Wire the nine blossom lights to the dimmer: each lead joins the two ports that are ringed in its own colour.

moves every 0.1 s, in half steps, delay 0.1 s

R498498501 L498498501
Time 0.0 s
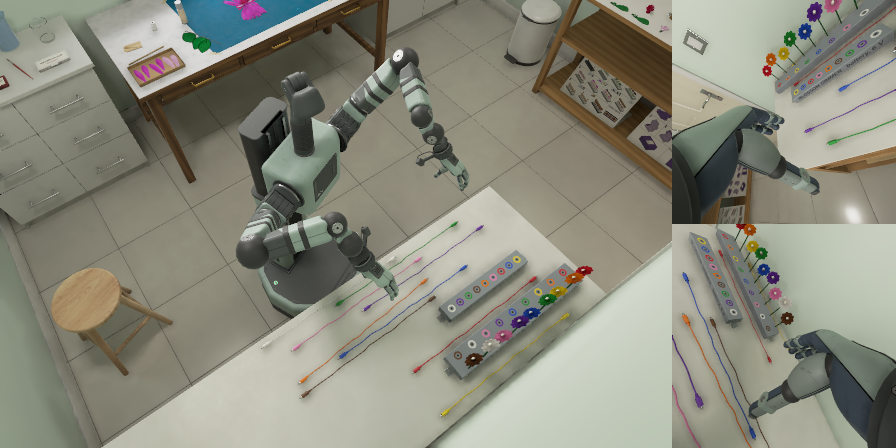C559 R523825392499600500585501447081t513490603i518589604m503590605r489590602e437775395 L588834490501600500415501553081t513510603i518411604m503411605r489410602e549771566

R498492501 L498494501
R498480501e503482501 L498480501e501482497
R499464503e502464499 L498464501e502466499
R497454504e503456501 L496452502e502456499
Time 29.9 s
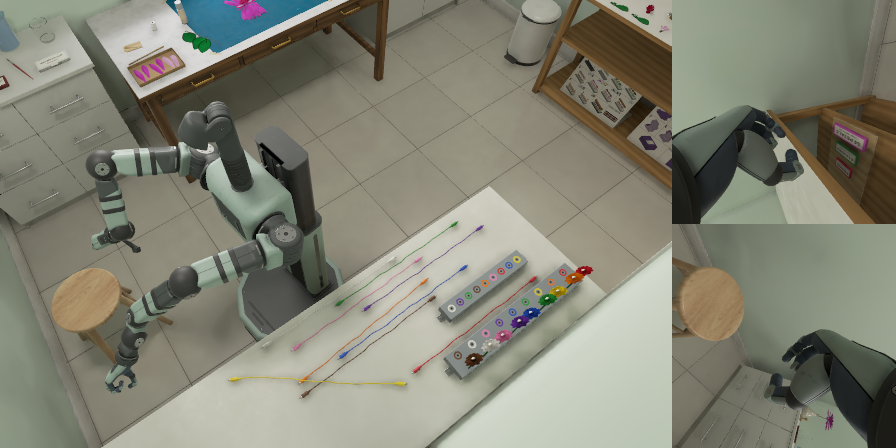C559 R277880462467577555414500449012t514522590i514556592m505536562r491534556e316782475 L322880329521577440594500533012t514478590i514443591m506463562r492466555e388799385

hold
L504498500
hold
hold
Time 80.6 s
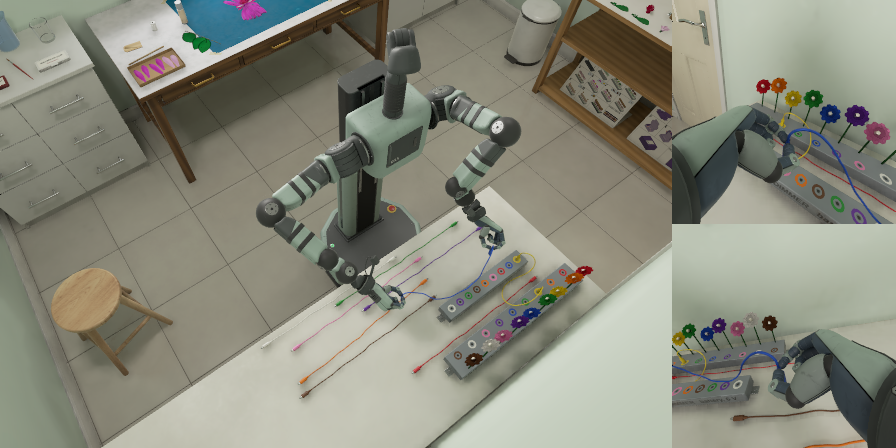C559 R543851391584550522525500403000t514529591i516543592m505537556r491536549e441806444 L619852430494550414400499506000t515470591i516454592m505463555r492465549e620778494

L535518423505480504500m500500501e484530479
L539522414505478506500i500504498
L541522414505478506500t500495498i500505498m500500499r500500499
L539522419503478505500t501494497m500500498e472566467
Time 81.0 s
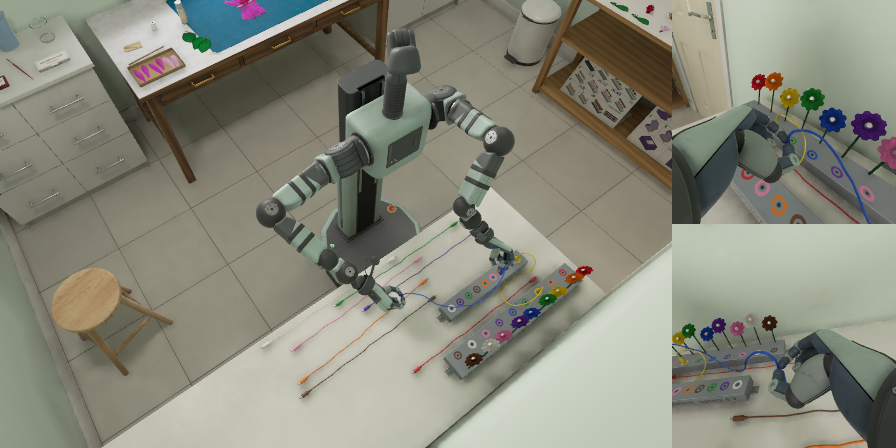C559 R543851391584550522525500403000t514529591i516543592m505537556r491536549e441806444 L627857412505553416401495491000t515470591i516454592m505463556r492465549e616783490

L536522425503478505500t501493497i501506497m500500498r500499498
L531530434505484504500i501506496
L526538441504490503500m500500499
L520542456500494500500
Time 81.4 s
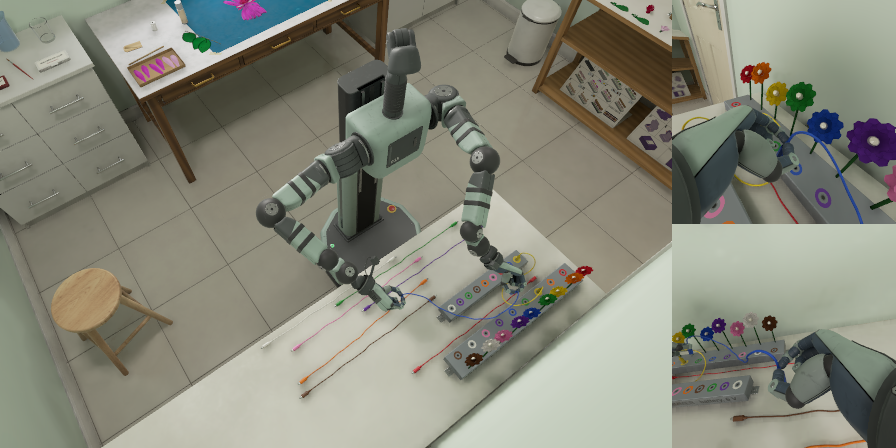C559 R543851391584550522525500403000t514529591i516543592m505537556r491536549e441806444 L635863395515556419403492477000t515468590i516455592m505463554r492464547e608798483

L514544470
L508536485
L504524495
L501512502t501495497i501505497
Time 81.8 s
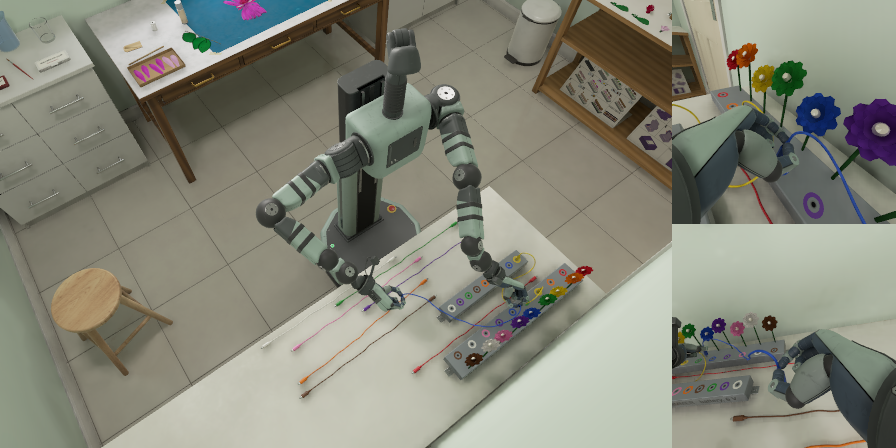C559 R543851391584550522525500403000t514529591i516543592m505537556r491536549e441806444 L638872388516556419404492475000t515468590i516455592m505463553r492464547e597816481

Lt501497499i501503499
Lt500497499m500500501r500501501
Lm500500502r500501502
hold
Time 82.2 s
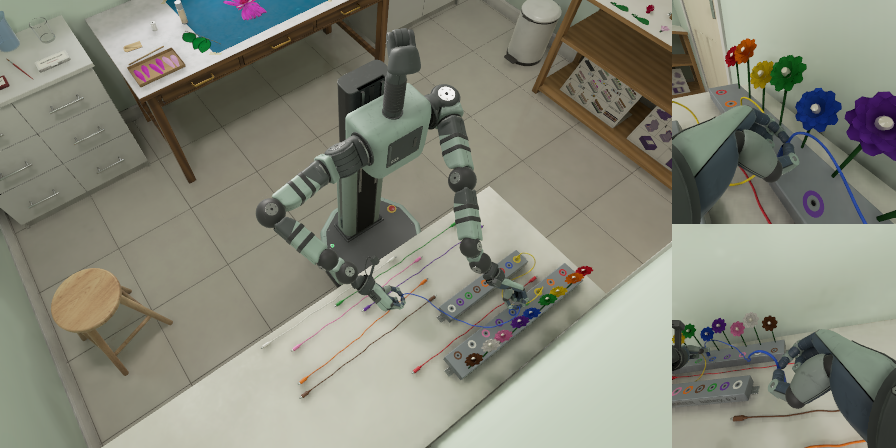C559 R543851391584550522525500403000t514529591i516543592m505537556r491536549e441806444 L638874388517556419404492475000t514469591i516455592m505463554r492464548e595820481

Lm500500502
hold
hold
L484496486496506502500e492516502
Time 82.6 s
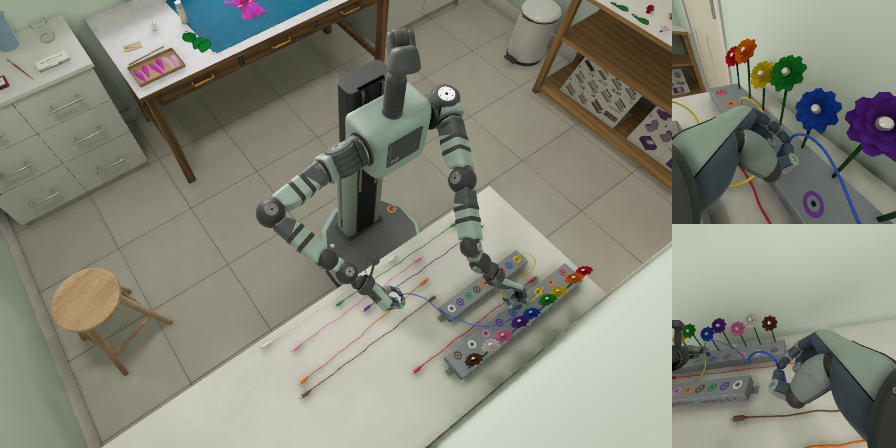C559 R543851391584550522525500403000t514529591i516543592m505537556r491536549e441806444 L638874388517556419404492475000t514469591i516455592m505463556r492465549e595820481

L492500484496504502500e488526504
L519512506502494499500r500500501e494524505
L516512514e505512504
L504508512e510504502
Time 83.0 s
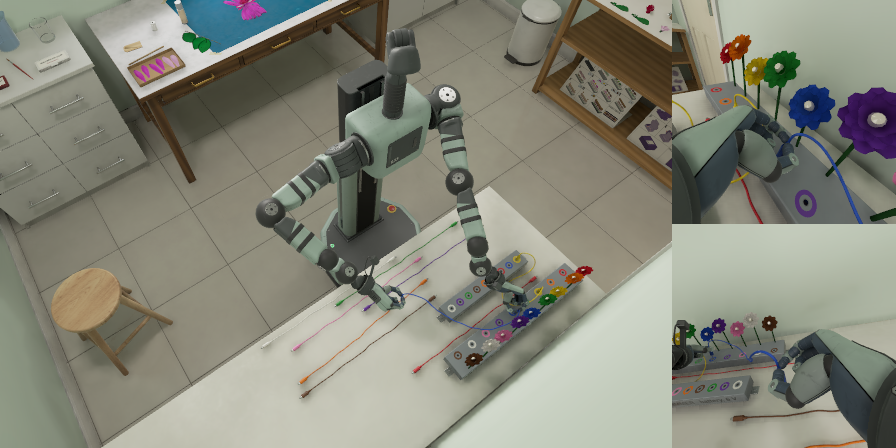C559 R543851391584550522525500403000t514529591i516543592m505537556r491536549e441806444 L638875386517556419404492474000t514469591i516455592m505463556r492465550e593824482

L497504508e510502502
L497502508e510500502
L497500506e510500502
L497500508e517498502
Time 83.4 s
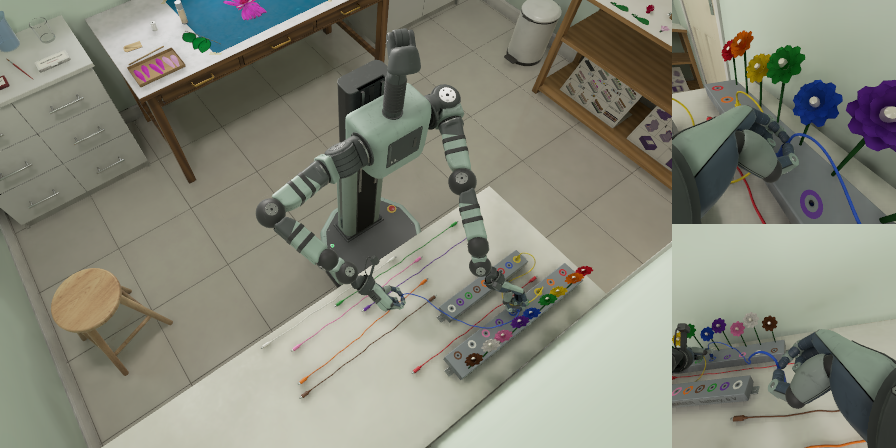C559 R543851391584549522525500403000t514529591i516543592m505537556r491536549e441806444 L638877386517556419404492475000t514469591i516455592m505463556r492465550e596824482

L500500513e527494504
L501500515e524492503
L504502512e515500503
L502502508e506506503
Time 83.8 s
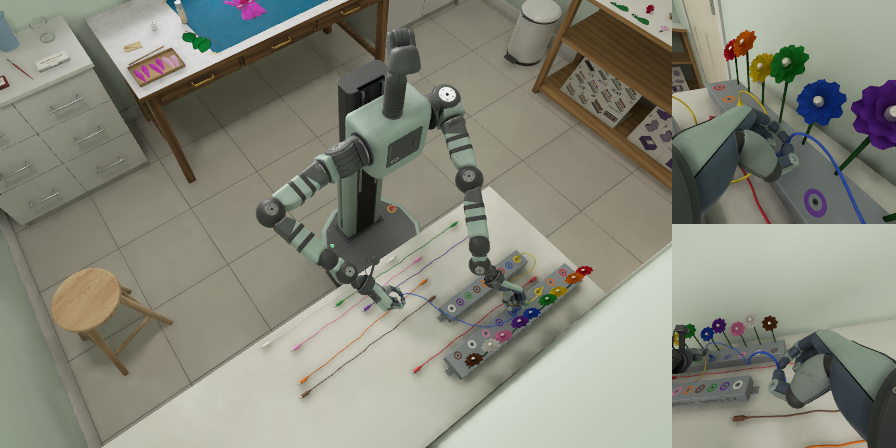C559 R543851391584550522525500403000t514529591i516543592m505537556r491536549e441806444 L638877388517556419404492475000t514469591i516455592m505463556r492465550e601822483

L497504508t501496498i500505497r500500499e504506503
L496504509t501495498m500500499e505502502
L498506513t501494497i501506496m500500498r500500498e508502503
Lt501493497e506506503
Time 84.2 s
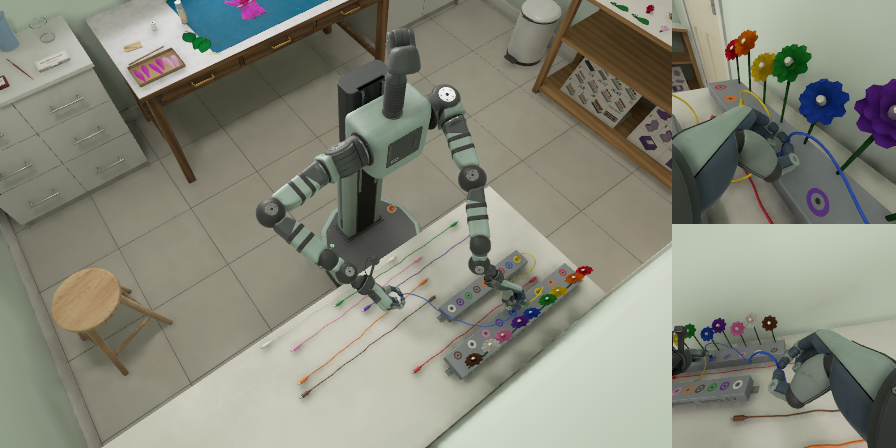C559 R543851391584550522525500403000t514529591i516543592m505537556r491536549e441806444 L638877388517556419404492475000t515469590i516455592m505463555r492465549e604822484

Li502507496m500500498r500499498
L498504505i501507496
hold
hold
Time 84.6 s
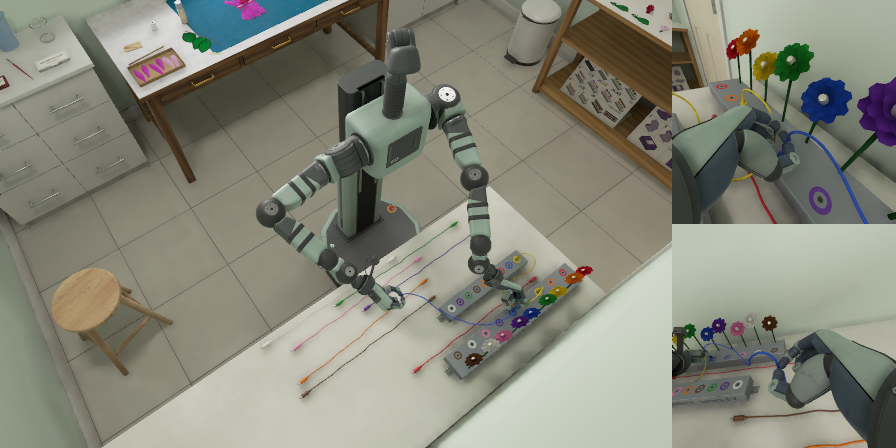C559 R543851391584550522525500403000t514529591i516543592m505537556r491536549e441806444 L638877389517556419404492475000t515469590i517455592m505463553r492464547e605822484

hold
hold
L498504505
hold
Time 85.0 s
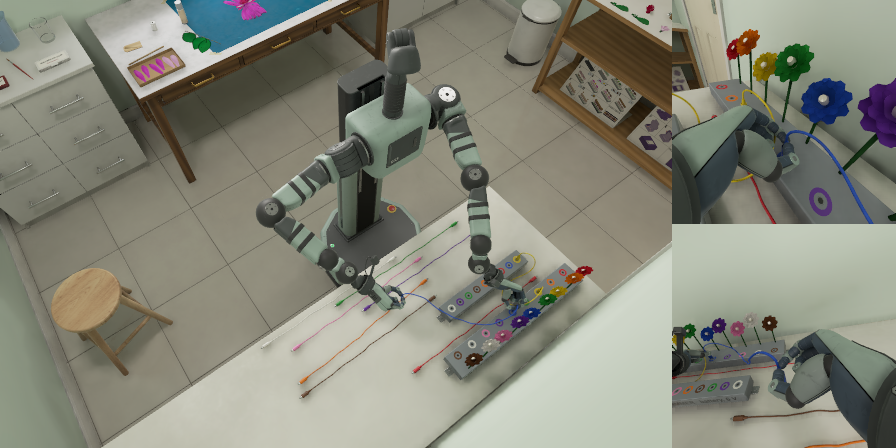C559 R543851391584550522525500403000t514529591i516543592m505537556r491536549e441806444 L638877389517556419404492475000t515469590i516455592m505463553r492464547e606822484

hold
L500502500
L498504496
L496512497
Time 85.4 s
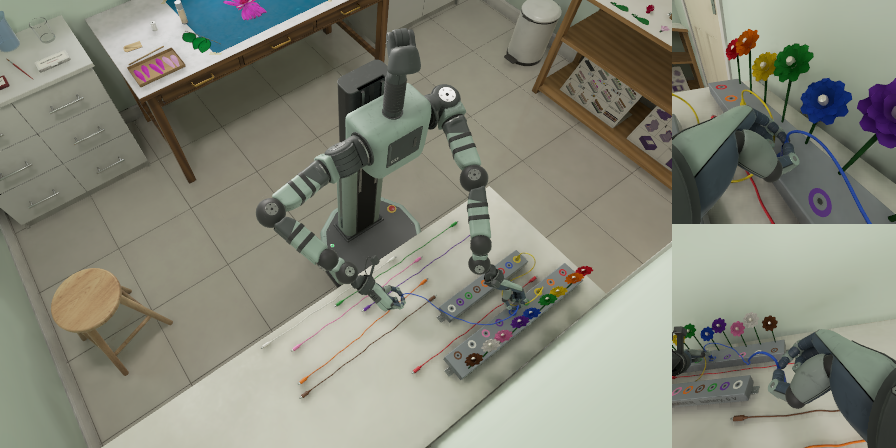C559 R543851391584550522525500403000t514529591i516543592m505537556r491536549e441806444 L638877389517556419404492474000t515469590i516455592m505463553r492464547e605822484

L496522502
L495530507e481526503
L491536509e487526505
L491540509e485530506
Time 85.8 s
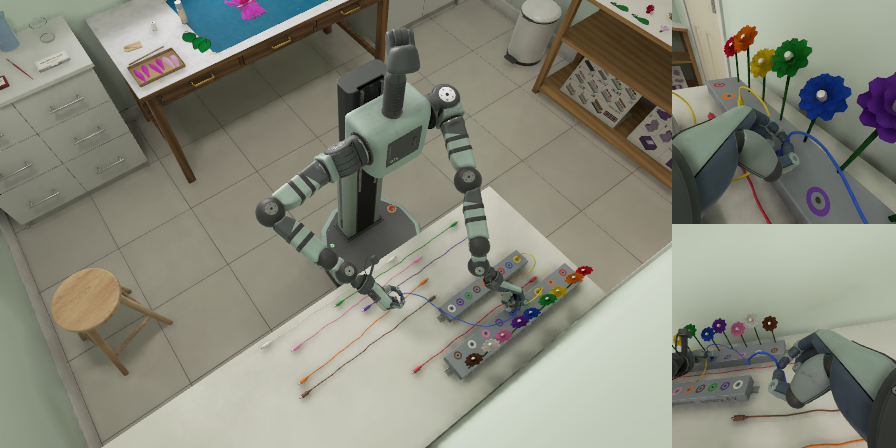C559 R543851392584549522525500403000t514529591i516543592m505537556r491536549e441806444 L638879388518555418404492474000t515469590i516455591m505463553r492464547e601825484

L491544509e482528505
L491546509e482526505
L491542509e493518504
L493530508e511508503
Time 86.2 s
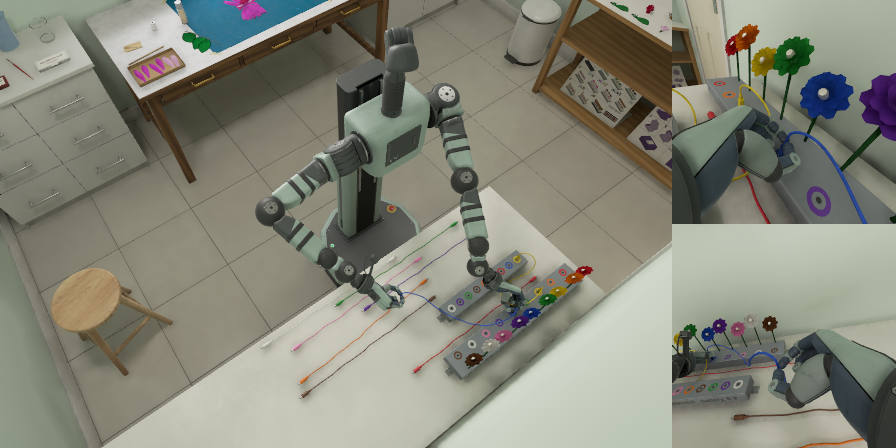C559 R542851392584549522525500403000t514529591i516543592m505537556r491536549e442805444 L638880388519554418404493474000t516469589i516456590m505463553r492464547e599828484

L495518507e520500503
L497510506e515498503
L498504505
L498502505
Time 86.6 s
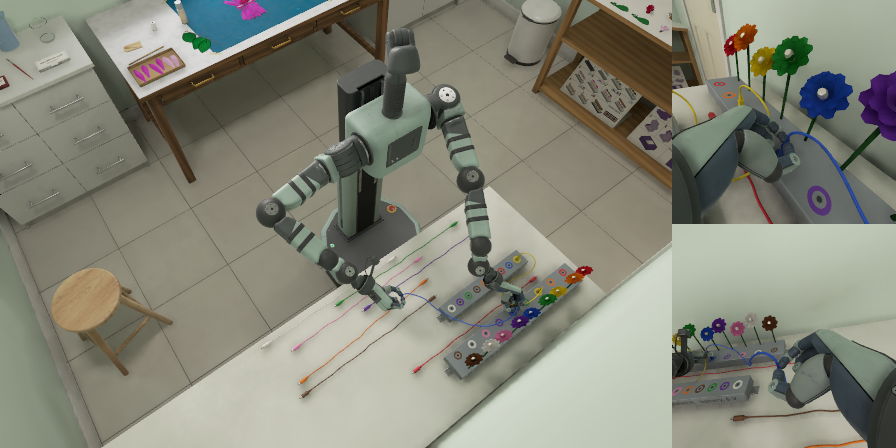C559 R543851391584550522525500403000t514529591i516543592m505537556r491536549e441806444 L638879388517556419404492474000t515469590i516455591m505463553r492464547e603826484

hold
hold
hold
R520498512 L500502504
R542498524501502502500 Lt501496498i501503498m500500501r500501501
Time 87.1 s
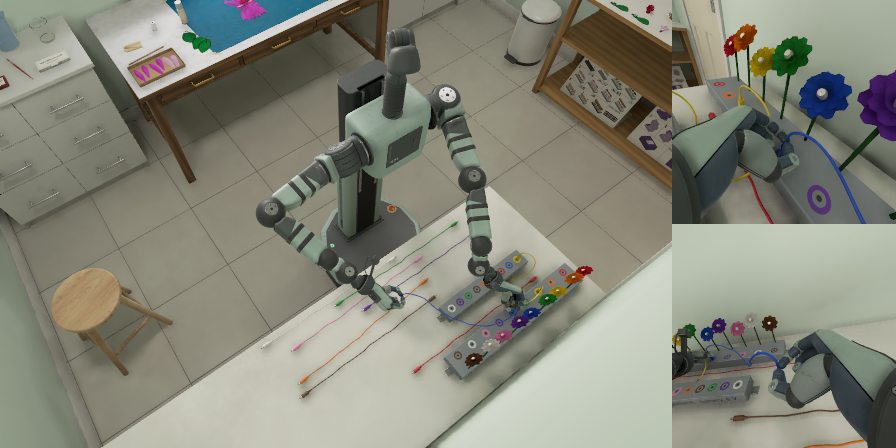C559 R543851391584550522525500403000t514529591i516543592m505537556r491536549e441806444 L638879388517556419404492475000t515469590i516455591m505463553r492464547e604825485

R564498532502504504500 L499498507t500503500i499496499m500500505r500501504
R579496540501504502500 L498492513t500508501i499490500m500499506r500502508
R587494545501504502500 L496484522t499510502i498489500m500500505
R590494548501504502500 L492474533t500507501m500499503
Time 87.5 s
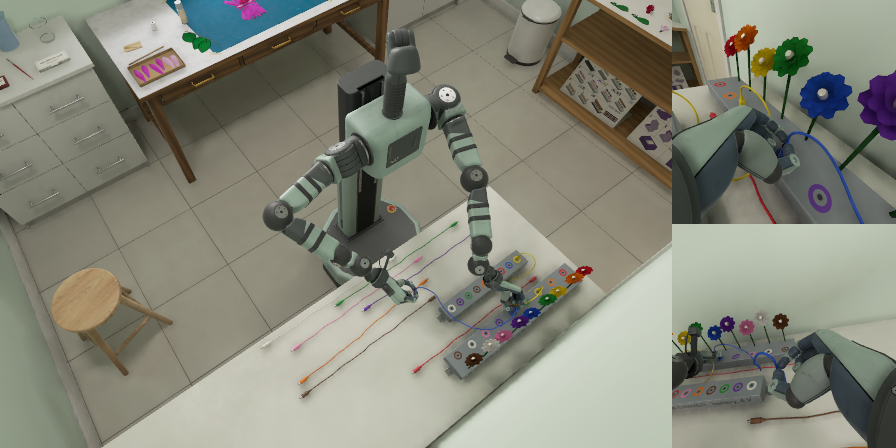C559 R556851397584550521523502403000t514529591i516543592m505537556r491536549e450799437 L638879389517556419404492475002t515471590i515451591m505463557r492465551e607824485

R590496548501506502500 L489454544m500501504
R590496548501506502500 L485438549i500499500r500500501
R590494548502504504500 L486430550t500500499
R589494546502504504500e609476475 L493430551500504500500
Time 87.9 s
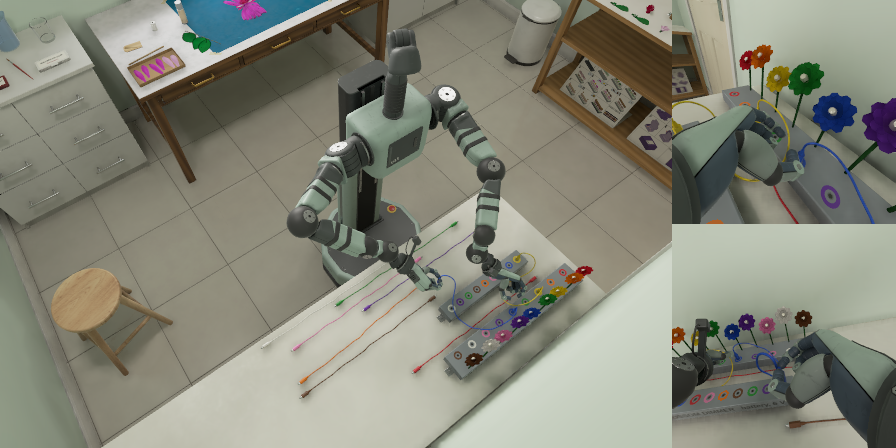C559 R576851407584552518519503402000t514529591i516543592m505537556r491536549e470790426 L635870397517556419404492475013t515478591i514443592m505463562r492466555e620818489

R589494546501504502500e613482484 L514446558500512500500
R589496546501506502500e618484493 L539468566499520498500
R592496547 L557488572497526499500
R592496547502504504500 L566498576497528499500
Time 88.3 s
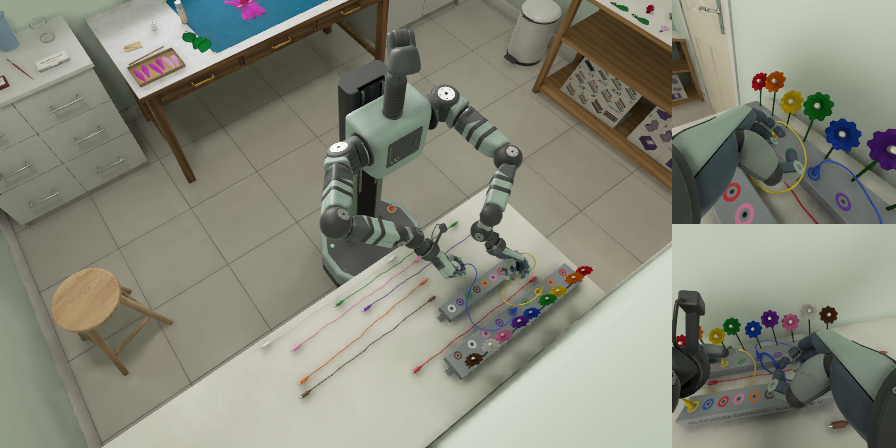C559 R596850417583553516516505401000t514529591i516543592m505537556r491536549e494785422 L638858409510555417402493483012t514478590i514443592m505463563r492466556e636812500

R589494546502506504500 L570502579497530499500
R587496547501506502500 L570502579497532499500
R587496547501506502500 L569502577497532499500e547478629
R586496543502506504500 L570500574497530499500e532494618
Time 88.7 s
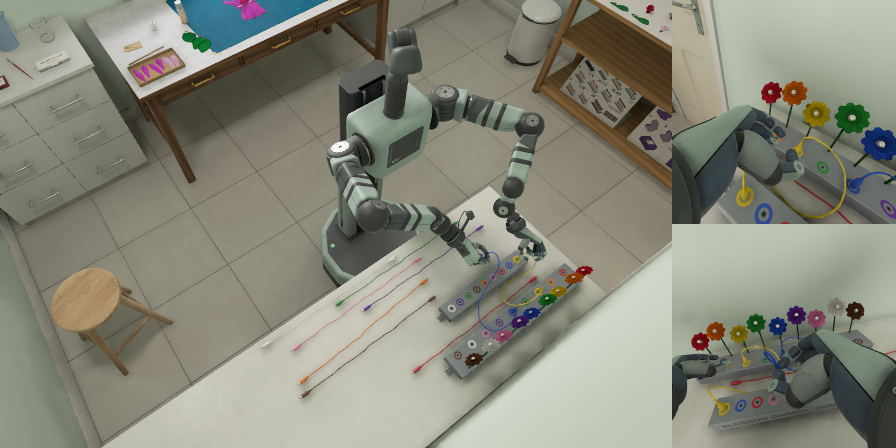C559 R616850427583554514513506401000t514529591i516543592m506537556r491536549e519783427 L654859426492554416400494506012t514478590i514443592m505463563r492466556e654802526

R583502538502504504500 L570500574496530497500e520504612
R575514531501504502500 L569498572495530498500
R558536517 L569500572495530498500
R544554502500502500500 L569498572496530497500
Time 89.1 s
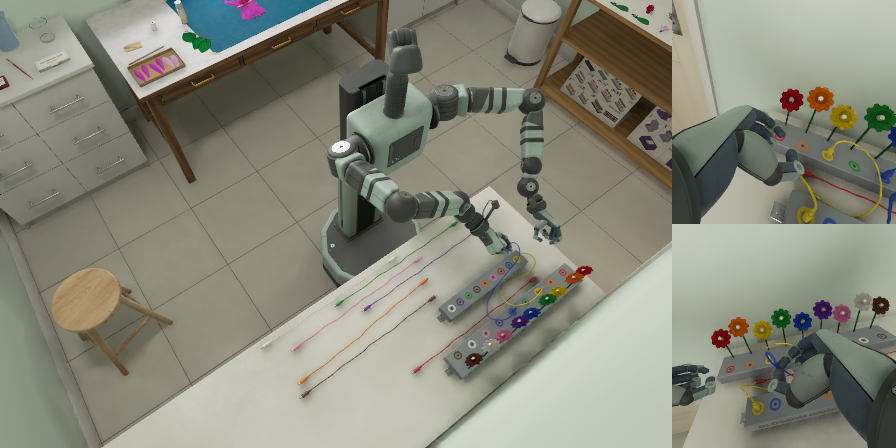C559 R635851436582556512509508401000t514529591i516543592m505537556r491536549e539787435 L669859442474552419404495528012t514478590i514443592m505463563r492466556e659802552

R528568492t501505498r500499501 L568500571496530497500
R516572492 L568502571496532497500
R507566496t501504498 L566500571496530497500
R504552503 L562500567497528499500
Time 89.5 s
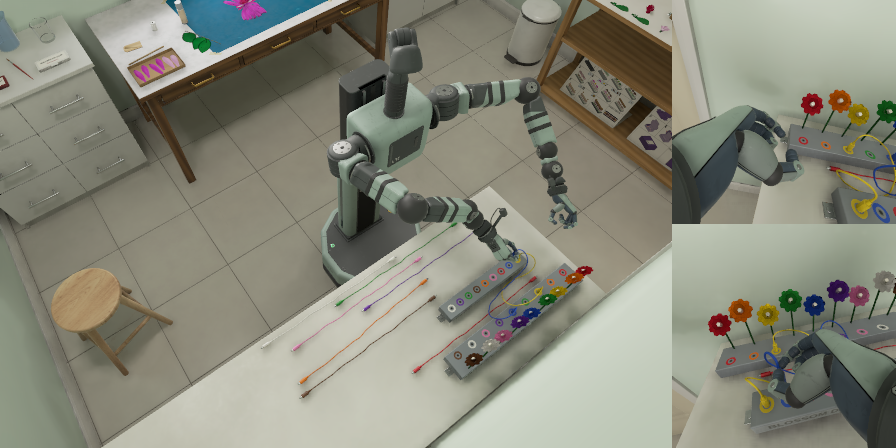C559 R643865435582557511508508401000t514529591i516543592m505537556r491535550e547798440 L685860458457551425413498549012t514478590i514443592m505463563r492466556e658804565

R501536502 L549500556497524499500
R498524501 L534500539499518498500
L515498519
L500496504500502500500
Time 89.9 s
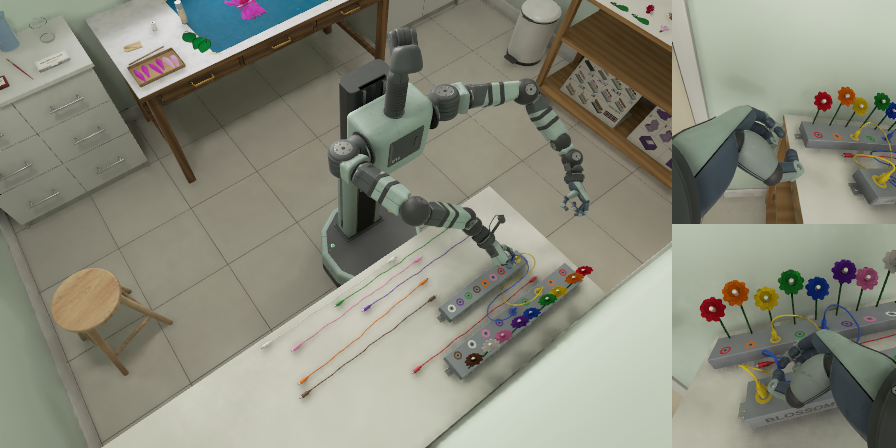C559 R644875436582556511508508401000t515529591i516543592m505537556r491535550e549804441 L697860471445550433423500564012t514478590i514443592m505463563r492466556e658807565

R496498500
hold
hold
hold
R497498499 L496498500
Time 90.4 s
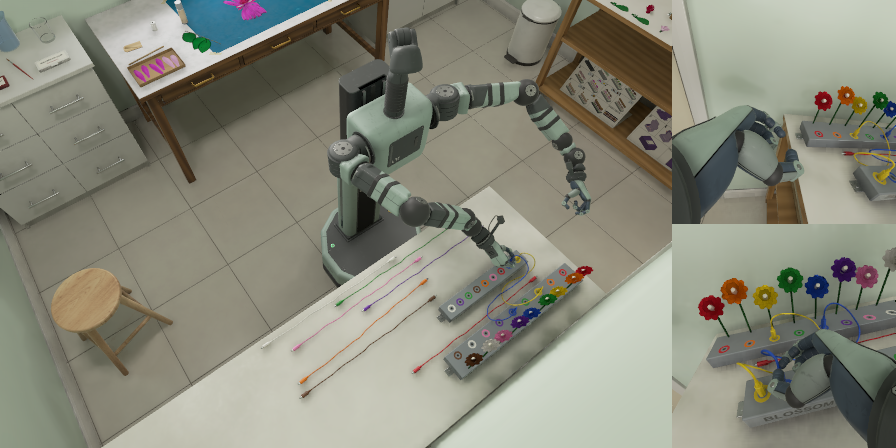C559 R644875436582556511508508401000t515529591i516543592m506537556r491535550e549804441 L697860471444550434424500565012t514478590i514443592m505463563r492466556e658807565

R495498498 L493498499
hold
hold
L496496502
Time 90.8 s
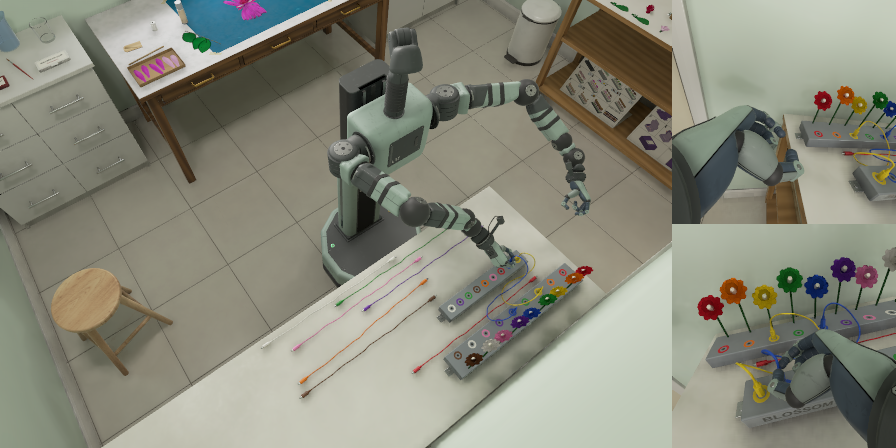C559 R644875435582556511508508401000t515529591i516543592m506537556r491535550e549804441 L697860471444550434424500564012t514478590i514443592m505463563r492466556e658807565

hold
R498500496
R497504490
R497506490
R497506495
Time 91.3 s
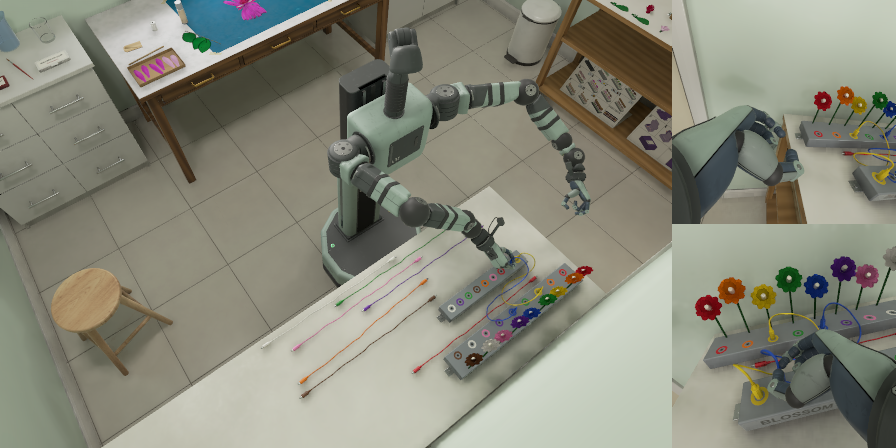C559 R644876434582556511508508401000t515529591i516543592m505537556r491535550e549804441 L697860471444550434424500564012t514478590i514443592m505463563r492466556e658807565

R497506499
R498506501
R496504502
R497502504
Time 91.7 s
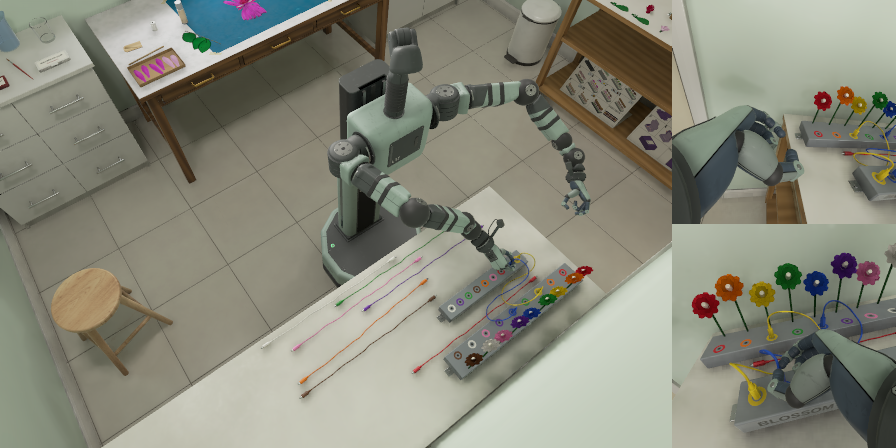C559 R644878433582556511508508401000t515529591i516543592m505537556r491535550e549805441 L697860471444550434424500564012t514478590i514443592m505463563r492466556e658807565

R496502505
R495500503
R496500500
R499502498
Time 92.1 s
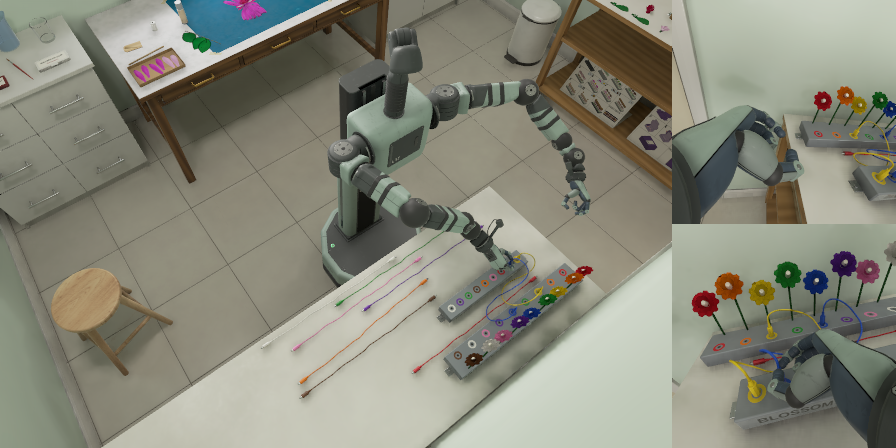C559 R643878434582556511508508401000t515528591i516543592m505537556r491535550e549806441 L697860471444550434424500564012t514478590i514443592m505463563r492466556e658807565

hold
R497504504
R497504506t500505498
R496506505i501495497
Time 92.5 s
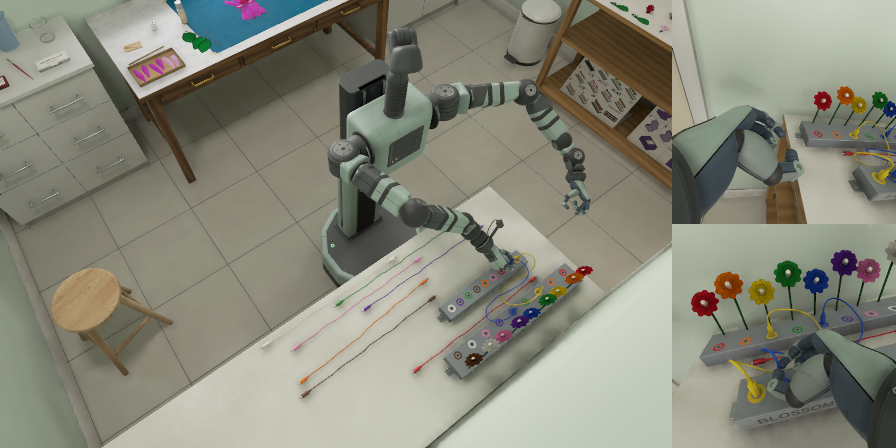C559 R644879434582556511508508401000t515528591i516543592m505537556r491535550e549806441 L697860471444550434424500564012t514478590i514443592m505463563r492466556e658807565

R495506503t500506498m500500499r500501499
Rt500507497i501494496m500500498r500501498
Ri501493496
Rt500508496i501492495r500501498
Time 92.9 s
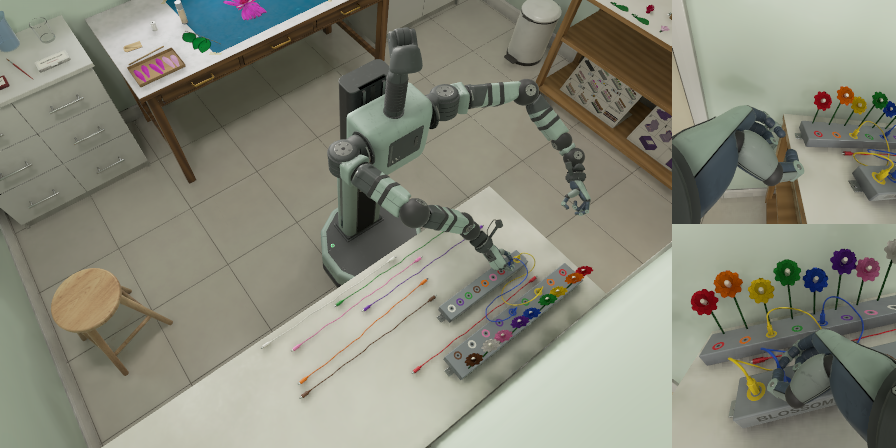C559 R643879434582556511508508401000t515529591i516543592m506537554r491536548e549807441 L697860471444550434424500564012t514478590i514443592m505463563r492466556e658807565

Rm500501499
hold
R498502501t500508497
R500504500
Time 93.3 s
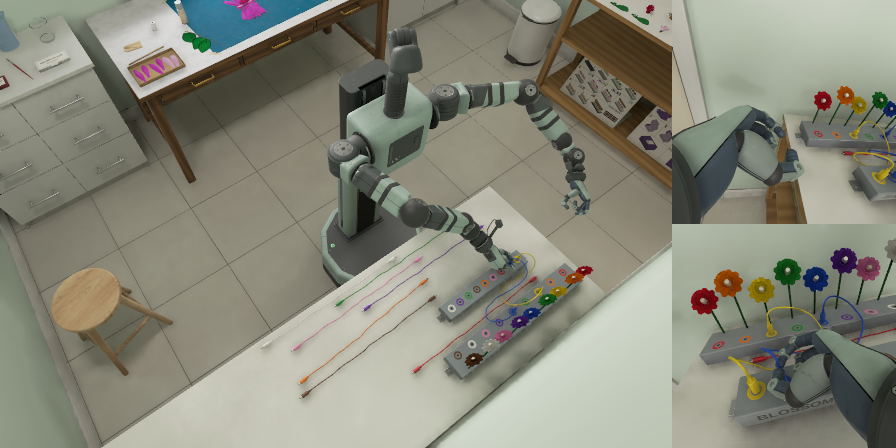C559 R643879434582556511508508401000t515529590i519542592m506538553r491536547e549807441 L697860471444550434424500564012t514478590i514443592m505463563r492466556e658807565

R498510501
R496516502
R496522505
R494526505
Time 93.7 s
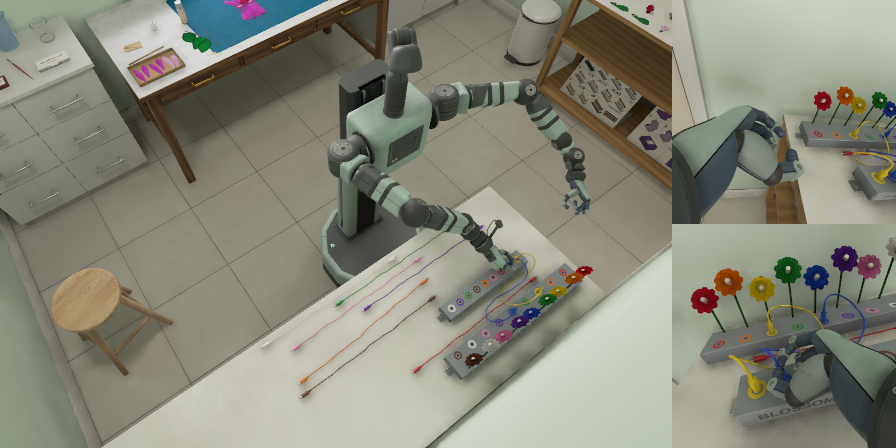C559 R644881435582556511508508401000t516529590i519542592m506538553r491536547e550808442 L697860471444550434424500564012t514478590i514443592m505463563r492466556e658807565

R494526505
R495528507
hold
R496522505
